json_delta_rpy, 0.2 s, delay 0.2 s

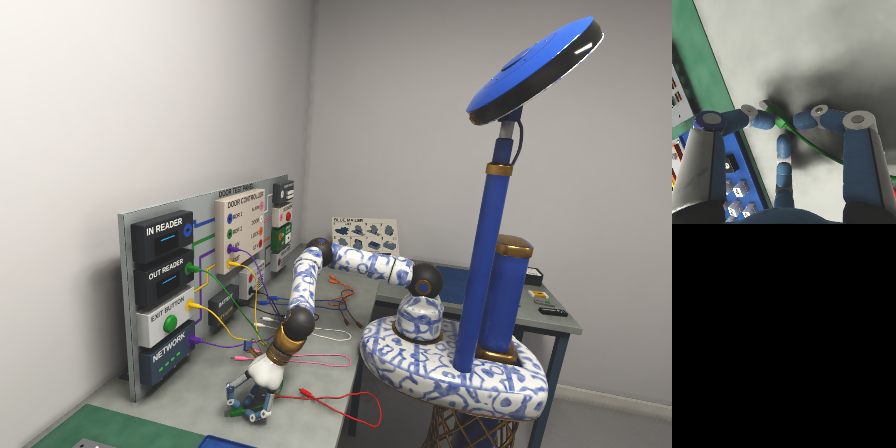R 463 394 12, 44 28 -85, -71 -48 -52, 23, tips 0 -19 132, 17 10 132, -17 10 132. Base. Camera 137 1055 663, 19 -95 -24, -97 -22 8

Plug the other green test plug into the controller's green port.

{"arm": {"position": {"x": 0.5, "y": 0.2, "z": -2.1}, "rotation": {"roll": 0.5, "pitch": 0.1, "yaw": -0.5}}}
